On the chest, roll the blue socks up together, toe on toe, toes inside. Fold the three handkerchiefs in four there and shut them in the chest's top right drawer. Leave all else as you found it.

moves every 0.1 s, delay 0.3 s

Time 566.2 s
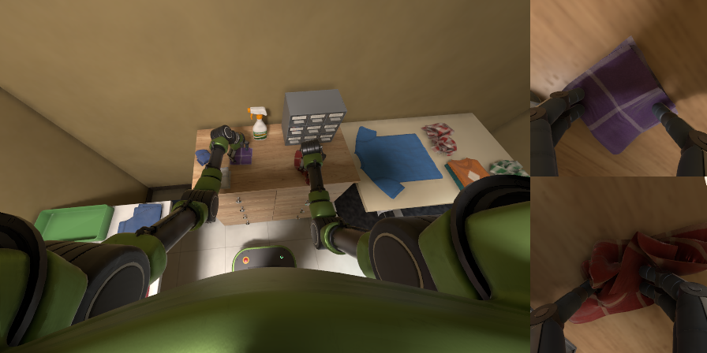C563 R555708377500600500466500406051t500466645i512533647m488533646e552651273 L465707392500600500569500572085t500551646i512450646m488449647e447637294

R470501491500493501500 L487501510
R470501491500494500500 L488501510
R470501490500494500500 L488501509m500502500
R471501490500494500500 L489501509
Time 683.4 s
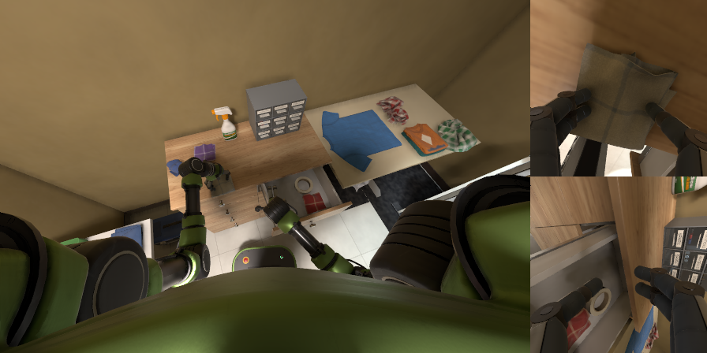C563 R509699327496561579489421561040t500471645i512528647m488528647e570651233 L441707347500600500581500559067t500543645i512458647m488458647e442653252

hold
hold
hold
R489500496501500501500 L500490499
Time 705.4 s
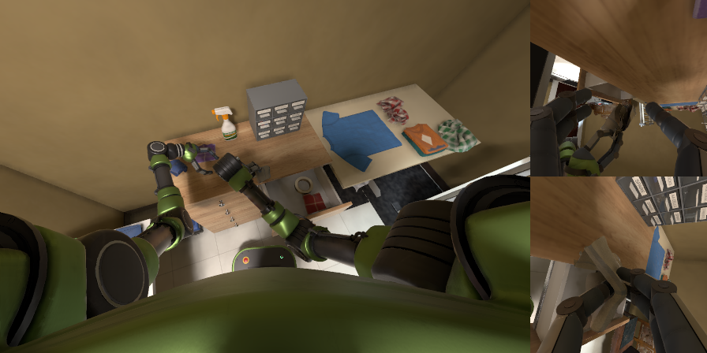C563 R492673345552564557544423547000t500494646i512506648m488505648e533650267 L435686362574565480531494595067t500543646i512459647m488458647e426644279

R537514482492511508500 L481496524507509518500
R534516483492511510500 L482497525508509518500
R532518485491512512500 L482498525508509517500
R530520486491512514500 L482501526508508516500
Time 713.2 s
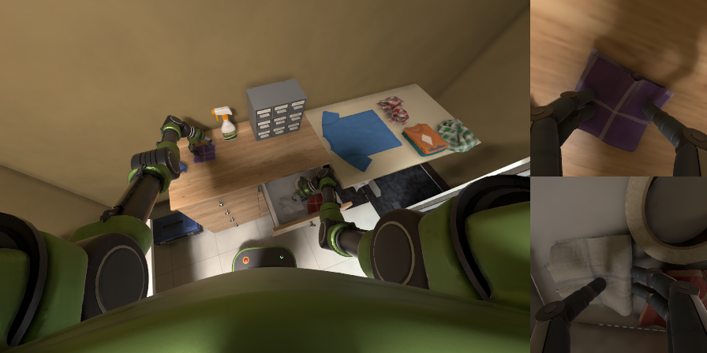C563 R550744337484599495594517531030t500476645i512523647m488523647e559651271 L412706399501600500585500553060t500539646i512462646m488462646e420612315

hold
hold
hold
R498492498501500499500t500492500i500508500m500509500
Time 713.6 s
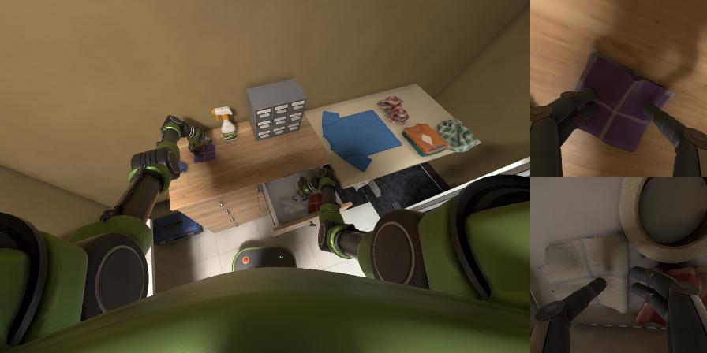C563 R551744338488599496594512531030t500476645i512523647m488523647e558651269 L412706399501600500585500553060t500539646i512462646m488462646e420612315

R495485498501500498500t500485500i500515500m500515500
R491480497501500496500
R486479496501500495500
R480482494502500495500
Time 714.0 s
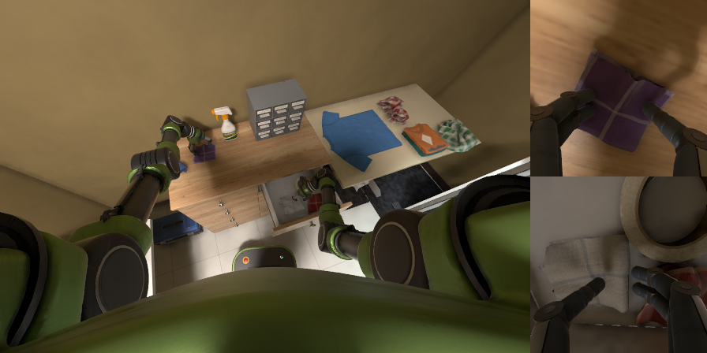C563 R551743337489599497594512531038t500472645i512527647m488527647e558652269 L412706399500600500585500553060t500539646i512462646m488462646e420612315

R474485493502500495500
R472491492502500496500
R472496493501500496500
R473501494501500497500
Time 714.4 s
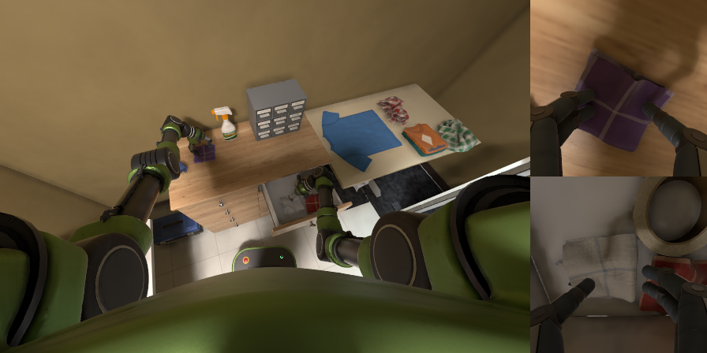C563 R546737337494600498595506531059t500461645i512537647m488537647e556653263 L412706399501600500585500553060t500539646i512462646m488462646e420612315

R476503496501500497500
R483504496
hold
hold
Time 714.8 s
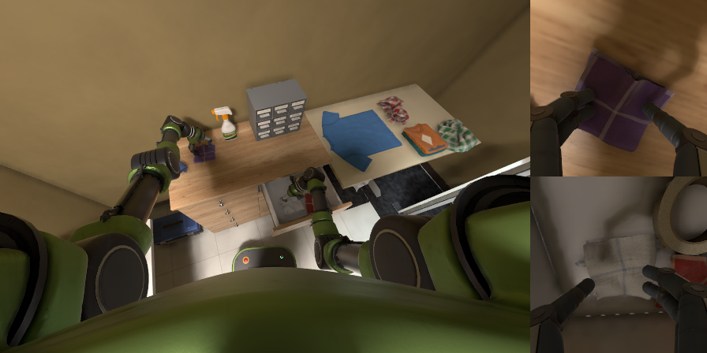C563 R538735335499600499595501531059t500461645i512538647m488537647e554653258 L412706399501600500585500553060t500539646i512462646m488462646e420612315

hold
hold
R499499499500505500500t500504500i500496500m500496500
R498499498500511500500t500505500i500495500m500495500
R498499496500515500500t500505500i500495500m500495500
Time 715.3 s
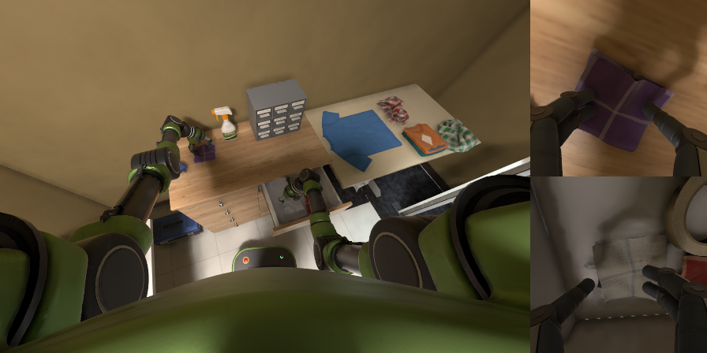C563 R534736334500600500595500531059t500461645i512538647m488537647e554653257 L412706399501600500585500553060t500539646i512462646m488462646e420612315

R498499496501518500500t500502500i500498500m500498500
R497498495501519500500t500509499i500493499m500493499
R496499495501520501500t500504499i500496499m500496499
R496499495501521501500t500512497i500490498m500490498
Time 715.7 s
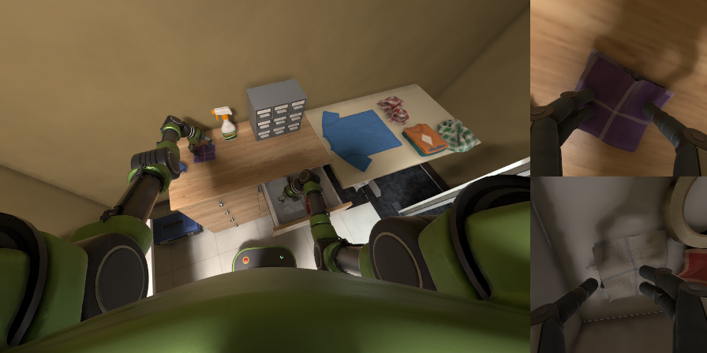C563 R534736334500600500598500521050t500466645i512533647m488533647e554654256 L412706399501600500585500553060t500539646i512462646m488462646e420612315

R496500494500521500500t500497501i500502501m500502501
R496499495500522500500i500503501m500503501
R496500494500523500500m500505501
R496501494500523500500
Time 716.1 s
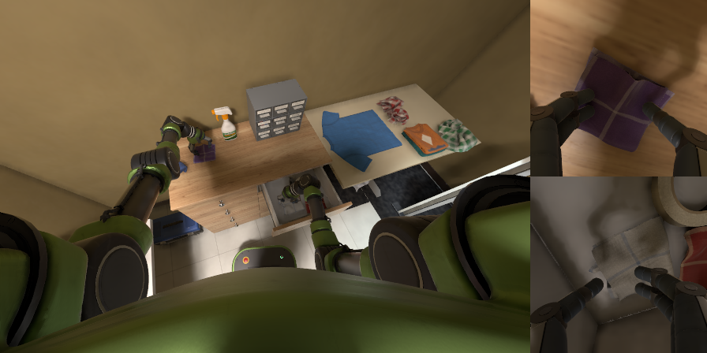C563 R533736333500600500600500502038t500472644i512528646m488528646e554654250 L412706399501600500585500553060t500539646i512462646m488462646e420612315

R495502493500523500500
R495503494501523500500
R495504494501523500500
R495505494501523500500
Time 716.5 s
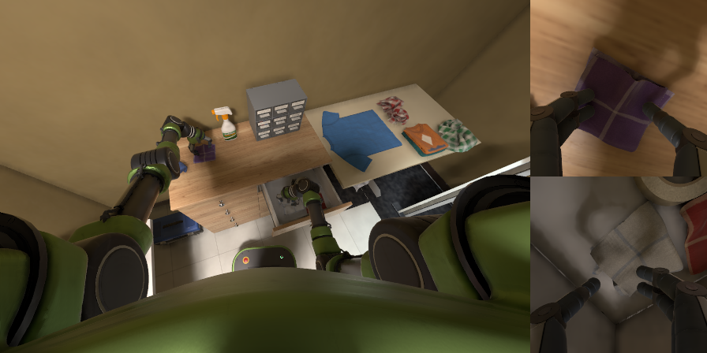C563 R531736331500600500597500474045t500468646i512530647m488531647e554654245 L412706399501600500585500553060t500539646i512462646m488462646e420612315

R494505494500522500500
R495506494500522500500
R495507494500521500500
R495510494500520499500
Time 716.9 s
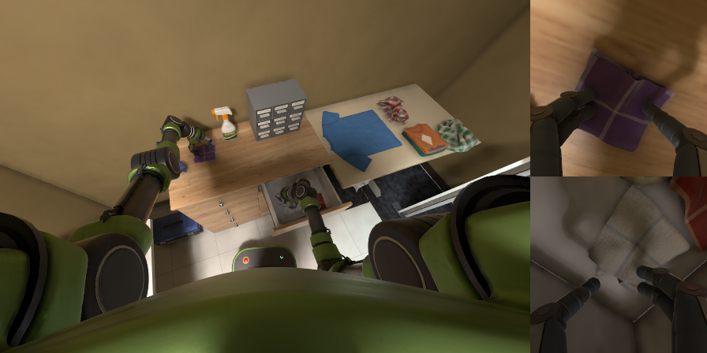C563 R530738329500600500587500451046t500468646i512530647m488531647e555653240 L412706399501600500585500553060t500539646i512462646m488462646e420612315

R495512493500519499500
R495513494499518499500
R496513495499517499500
R497509496
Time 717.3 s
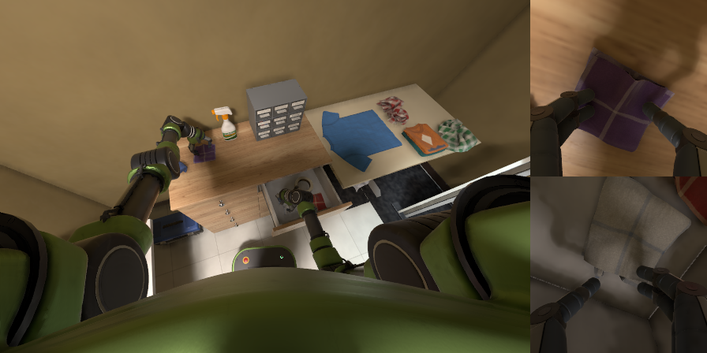C563 R528740328501600499574499432046t500468646i512530647m488531647e556653237 L412706399501600500585500553060t500539646i512462646m488462646e420612315

R498505498500507500500
hold
hold
hold
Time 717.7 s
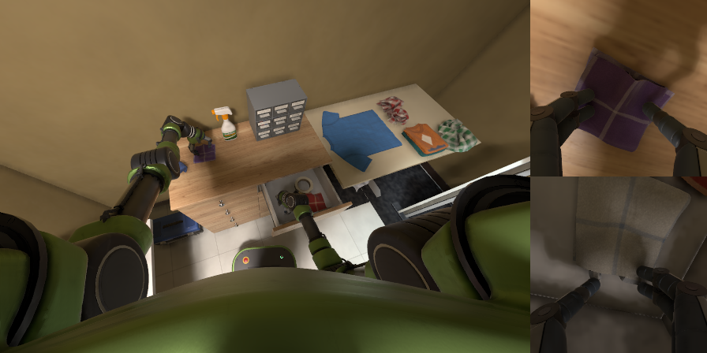C563 R526744326502600498562497421046t500468646i512530647m488531647e557653237 L412706399501600500585500553060t500539646i512462646m488462646e420612315

hold
R501502499
R501504499
R501507500
R500507500
R500505500
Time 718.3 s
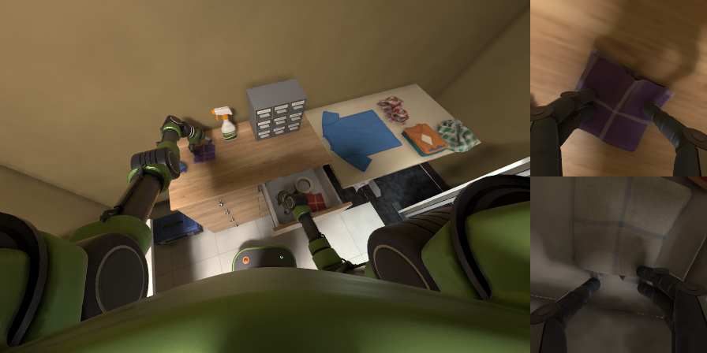C563 R526745326501600498560498420046t500468646i512530647m488531647e557653237 L412706399501600500585500553060t500539646i512462646m488462646e420612315

hold
hold
hold
hold
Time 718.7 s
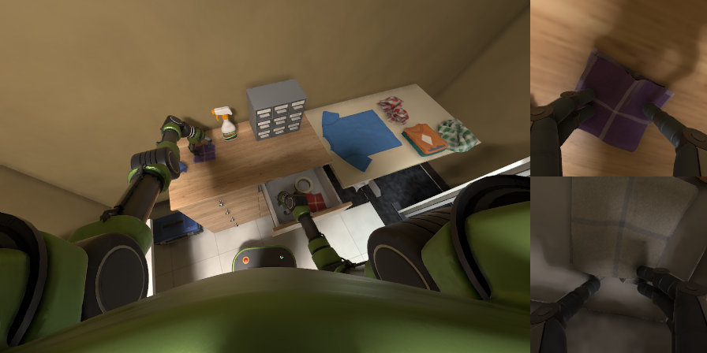C563 R526747326501600498560498420046t500468646i512530647m488531647e557653238 L412706399501600500585500553060t500539646i512462646m488462646e420612315

hold
R501500499
R501501499
R501502499
hold
R500502499
R500502499
hold
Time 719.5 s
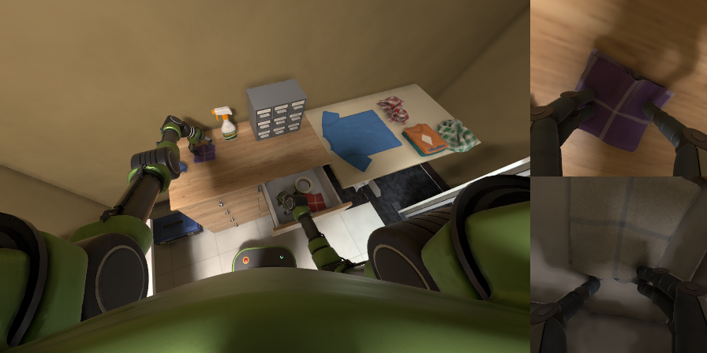C563 R526747326501600498560498420046t500468646i512530647m488531647e557653238 L412706399501600500585500553060t500539646i512462646m488462646e420612315

Ri500501500
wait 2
R500501500t500492500i500510500m500508500
R499501501500501500500t500483500i500521500m500517500
R499501501i500524499
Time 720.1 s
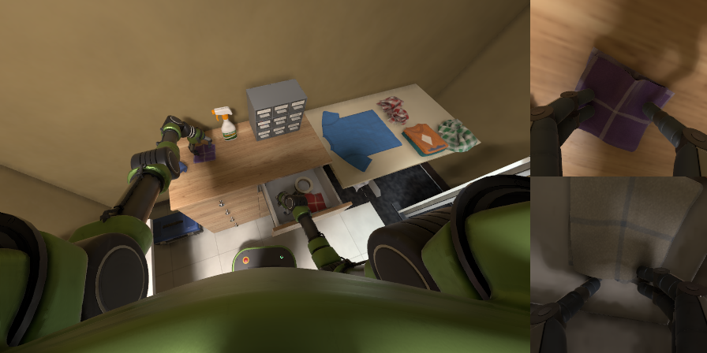C563 R526748326502600498560498420046t500468646i512531646m488531647e557653238 L412706399501600500585500553060t500539646i512462646m488462646e420612316

R499501502500502500500t500487500i500521499
R499501502t500492499i500513498
R499501503500502500500t500494499i500504499
R498501503i500494501
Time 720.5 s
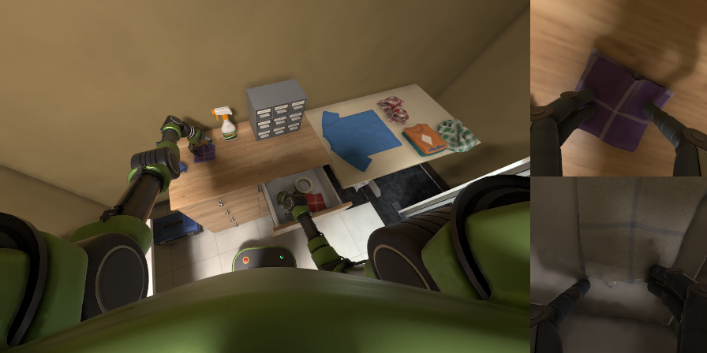C563 R526748327502600498560498420077t500454646i512549646m488545647e557653239 L412706399501600500585500553060t500539646i512462646m488462646e420612316

R498500504500502500500i500491502
R498500503i500492501
R498501503500502500500t500501500i500493501
R499501503t500503501
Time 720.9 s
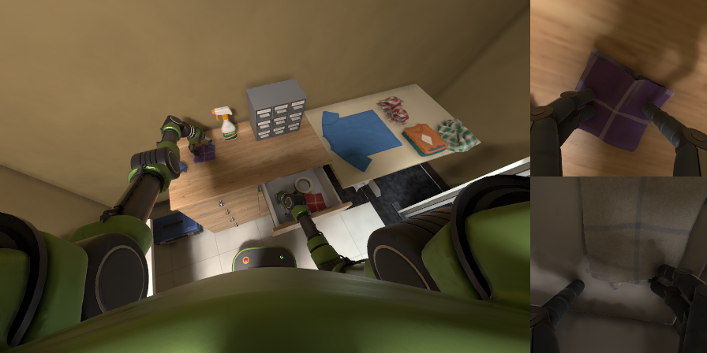C563 R525748328501600498558498419087t500448645i512555646m488548647e556653240 L412706399501600500585500553060t500539646i512462646m488462646e420612316

R499501503500502500500t500504501i500494501
R499501503
R499501503500502500500t500503500i500495500
hold
